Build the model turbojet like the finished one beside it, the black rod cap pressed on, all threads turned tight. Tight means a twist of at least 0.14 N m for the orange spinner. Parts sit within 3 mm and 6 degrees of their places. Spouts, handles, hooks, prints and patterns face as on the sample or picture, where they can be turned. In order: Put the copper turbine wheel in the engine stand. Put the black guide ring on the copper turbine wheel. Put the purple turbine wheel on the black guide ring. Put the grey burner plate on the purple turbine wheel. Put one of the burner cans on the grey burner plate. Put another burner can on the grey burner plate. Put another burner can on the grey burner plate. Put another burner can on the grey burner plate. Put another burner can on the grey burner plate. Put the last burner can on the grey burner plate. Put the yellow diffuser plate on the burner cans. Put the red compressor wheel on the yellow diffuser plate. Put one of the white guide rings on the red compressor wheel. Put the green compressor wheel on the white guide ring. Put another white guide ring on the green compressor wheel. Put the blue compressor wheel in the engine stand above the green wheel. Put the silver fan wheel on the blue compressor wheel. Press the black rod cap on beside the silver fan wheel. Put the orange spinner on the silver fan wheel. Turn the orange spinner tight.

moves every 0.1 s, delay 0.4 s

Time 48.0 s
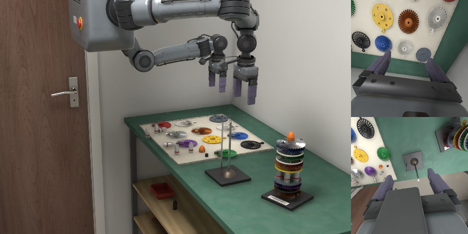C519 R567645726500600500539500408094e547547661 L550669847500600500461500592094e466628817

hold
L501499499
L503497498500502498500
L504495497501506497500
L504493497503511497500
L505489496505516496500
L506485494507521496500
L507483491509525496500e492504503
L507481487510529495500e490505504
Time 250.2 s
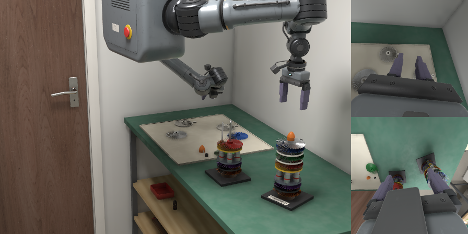C519 R610645711500600500553500415094e601548644 L538681849482564574597500524034e474615822

L469528514500483500500
L471527512500485500500
L481523508500490500500
L492518504500495500500
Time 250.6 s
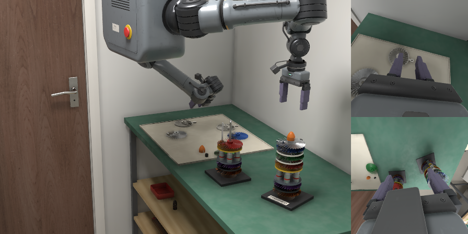C519 R610645711500600500553500415094e601548644 L523693855462564566586500550034e472623814

L498510501
hold
hold
hold
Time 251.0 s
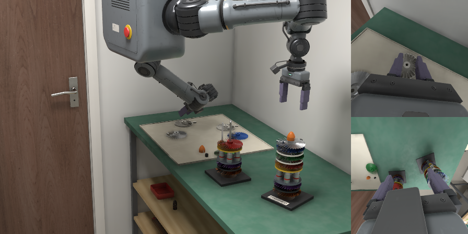C519 R610645711500600500553500415094e601548644 L511705860448564556573500568034e473629804

L501505500
L501511500
L501513499
L501512499
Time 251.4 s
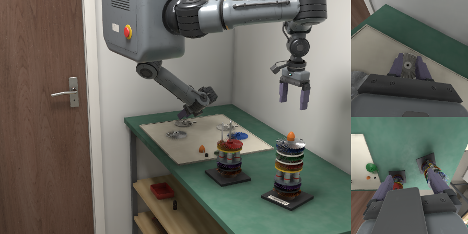C519 R610645711500600500553500415094e601548644 L510708861447564555572500569034e474630802

L501507500
L500502500
hold
L500500500500500500466
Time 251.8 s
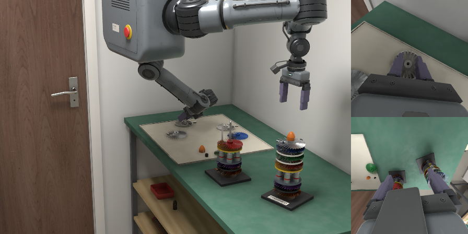C519 R610645711500600500553500415094e601548644 L511711861447564555572500569034e477631799

hold
hold
hold
hold
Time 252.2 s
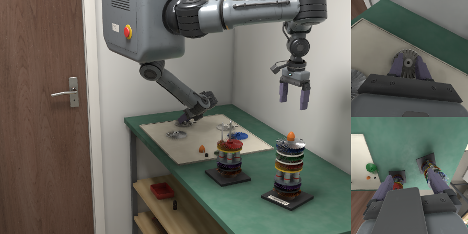C519 R610645711500600500553500415094e601548644 L511713861447564555572500569034e478631798

hold
hold
hold
L500499500
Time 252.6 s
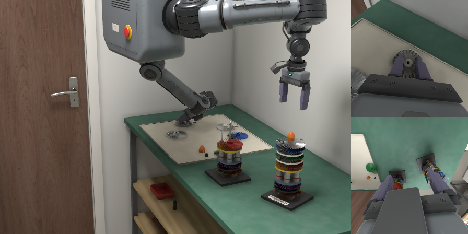C519 R610645711500600500553500415094e601548644 L511713861447564555572500569025e478631798

L500493500500501500500
L502487500500502500500e492500506
L505486499501507500500e489500508
L510486497501511500500
L513486497500515500500
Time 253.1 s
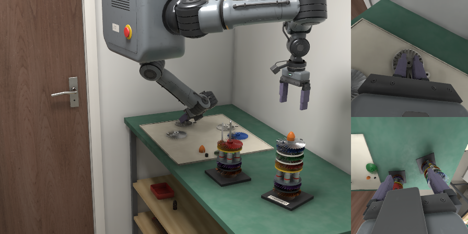C519 R610645711500600500553500415094e601548644 L511713860447564555572500569019e478631798

L516485498500517500500
L516484496500518500500
L516484495500519500500
L516484496500519501500
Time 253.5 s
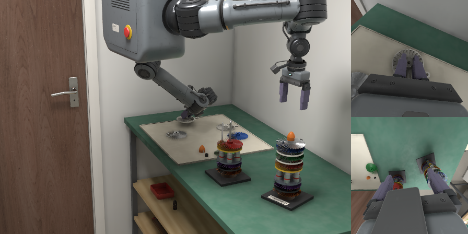C519 R610645711500600500553500415094e601548644 L514706860455564562581499559019e472631802

L517484496500518501500
L518484495500518500500
L517484495500518500500
L516484495500518500500
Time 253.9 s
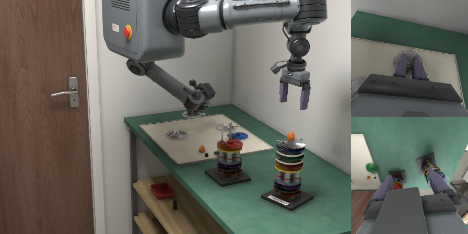C519 R610645711500600500553500415094e601548644 L521699858474564572594500534019e464628809

L517484495500519499500
L517484494500519499500e479498503
L517484494500518500500
L517484494500518500500
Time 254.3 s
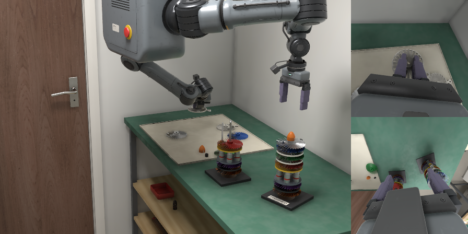C519 R610645711500600500553500415094e601548644 L529692856494564577600500507019e458625815

L517484494500519500500
L517484493500519500500
L517484493500519499500
L517484492500518499500
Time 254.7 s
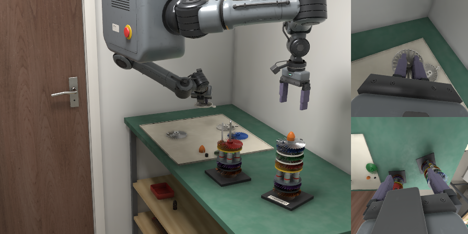C519 R610645711500600500553500415094e601548644 L537685853516564575598500479019e449623817

L516484492500518500500
L516484492500519500500
L516484492500519500500
L516485492500519500500
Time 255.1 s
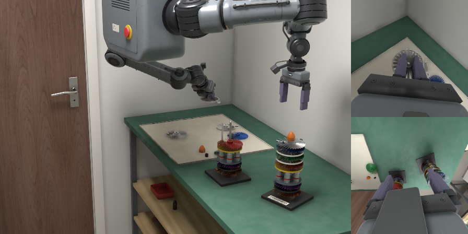C519 R610645711500600500553500415094e601548644 L544678850537564567588500452019e440621818

L516484492500518500500
L515484491499518500500
L515484491499519500500
L515484491500519500500
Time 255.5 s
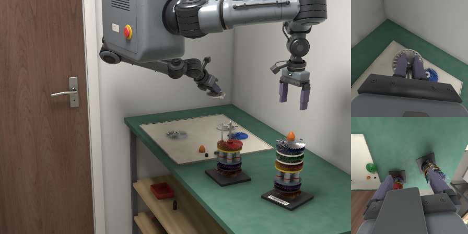C519 R610645711500600500553500415094e601548644 L551671846554564555571501429019e433619820

L515484491500519500500e505493508
L515484491500518500500e508493508
L515484491500518500500
L514484491500519501500
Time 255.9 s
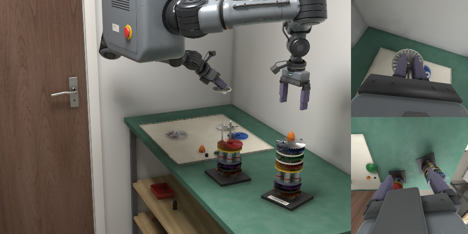C519 R610645711500600500553500415094e601548644 L558664843567564537548500412019e432615823

L514484490500519501500
L514484491500518500500
L513485491499518500500
L513485491499518500500
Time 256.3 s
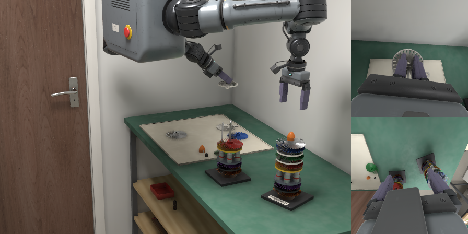C519 R610645711500600500553500415094e601548644 L565656838575564517522501402019e435611827

L512485491500517500500
L509488493500513500500
L505493496500508500500
L503497498500504500500
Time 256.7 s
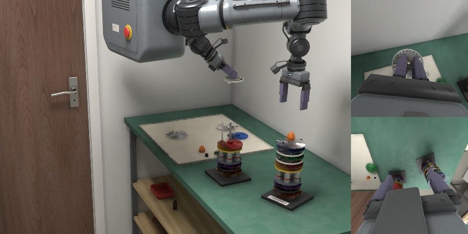C519 R610645711500600500553500415094e601548644 L571650834576564495494500400019e442607832

L501499499
hold
hold
hold
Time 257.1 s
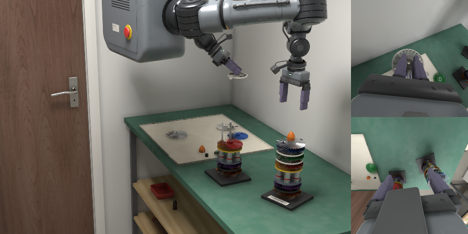C519 R610645711500600500553500415094e601548644 L574645832575564482477500403019e448604834

B498501496
B496504488
B494507480
B491509472
B489511464
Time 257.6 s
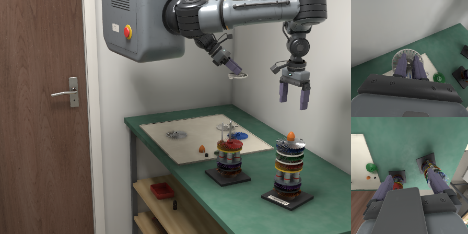C519 R610645711500600500553500415094e601548644 L574645832574564482476500403019e449604834

B487514457
B485517450
B483519444
B481521438
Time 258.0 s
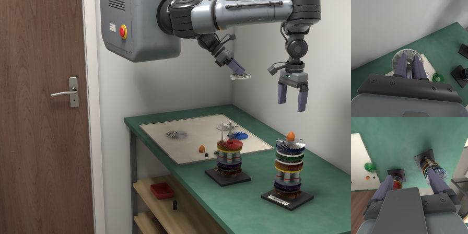C519 R606645704500600500548500412094e593548638 L578645827573564478471500404019e453604836

B480522433
B479524429
B478526425
B477527423
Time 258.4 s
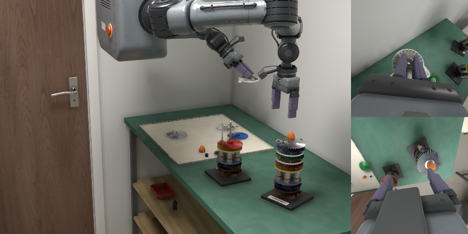C519 R595645687500600500535500406094e572548624 L586645813569564467457500410019e463604841

B476527421
B476527419
B476527418
B476528419
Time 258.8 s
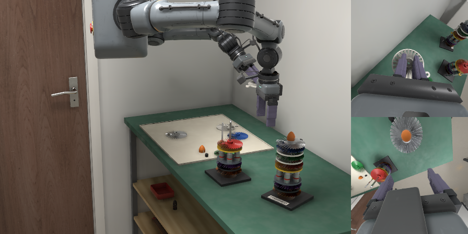C519 R575645666500600500513500401094e539548609 L593645791560564453438500421019e480604845

B477527421
B478526423
B478525426
B479524429
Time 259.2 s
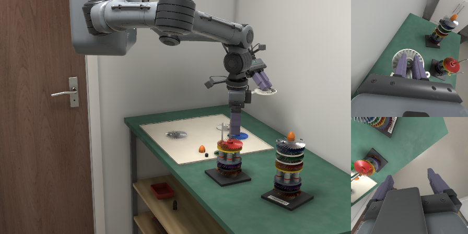C519 R547645648500600500488500401094e498548602 L595645765547564439421500439019e499604845

L500500501 B480522434
B482520439
B483519445
B485517451
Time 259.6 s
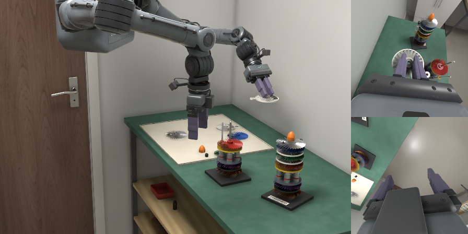C519 R517645638500600500465500406094e458548605 L592645740531564430408500460019e517604841

B487514458
B490511466
B492508474
B494506481
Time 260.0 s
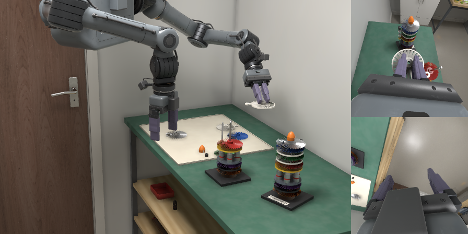C519 R492645636500600500448500415094e428548614 L584645721517564425402500478019e531604835

B497503489
hold
hold
hold
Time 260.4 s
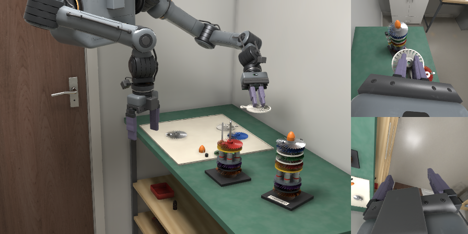C519 R478645637500600500439500421094e411548622 L579645711509564424401500489019e538604830

hold
hold
L499500501500502500500
L497501503500505500500
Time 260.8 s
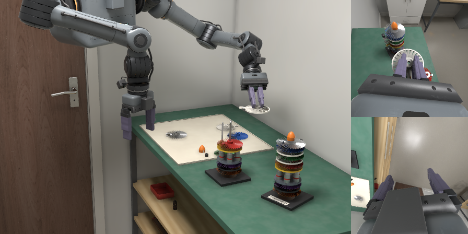C519 R475645637500600500437500422094e409548623 L578645709507564424400500491019e539604829

L495502507500510500500
L493503509500514500500
L493503510500516500500
L492504510500517500500
L492504511500517500500
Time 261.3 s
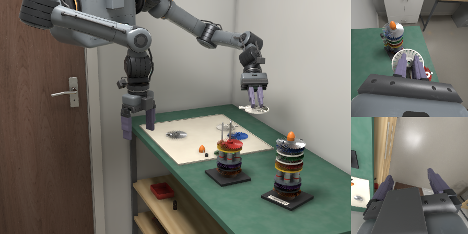C519 R475645637500600500437500422094e409548623 L577645710503564423400500496019e539604829

L491504512501517500500
L492503512501516500500
L492503512500516500500
L492504512500517500500
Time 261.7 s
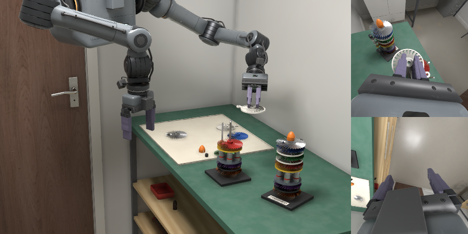C519 R475645637500600500437500422094e409548623 L573647715485564425402501521019e542600828

L492504512500517501500e511485486
L492503511500516501500e512481486
L494502511501515500500e511481485
L495502508500511500500e508487488
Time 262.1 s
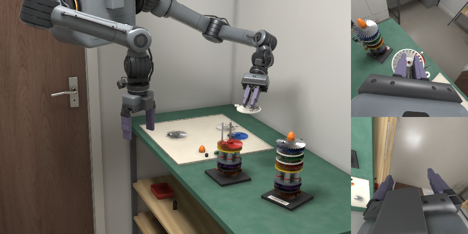C519 R475645637500600500437500422094e409548623 L570649720467564431410501544019e545597825

L497501505500507500500e505492493
L498501503
hold
hold
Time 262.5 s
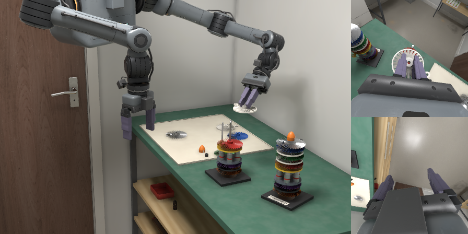C519 R475645637500600500437500422094e409548623 L567650725451564441423500564019e550590819

hold
L496500495
L490500489e501496500
L481500480e502494500
L476500474e501500497
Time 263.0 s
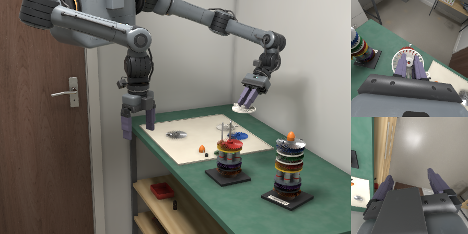C519 R475645637500600500437500422094e409548623 L566650726449564443426500567019e551588817

L475502474
L479502478
L488505486
L494509494
